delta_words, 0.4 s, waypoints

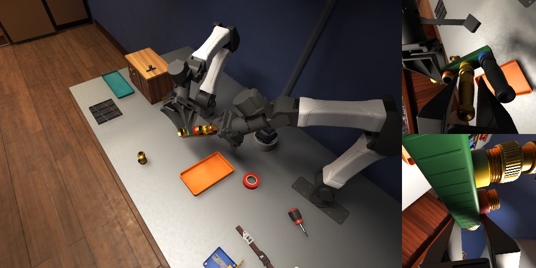R -46 607 547, -8 30 -95, 70 -66 -26, 36. L 64 594 569, -69 67 26, 67 73 -12, 37. Camera 807, 0 75 66, 100 0 0

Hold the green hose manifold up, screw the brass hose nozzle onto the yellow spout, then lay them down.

R right 0 tipaway 0 close 10 L near 2 tipnear 17 cw 17 tipleft 7 close 14
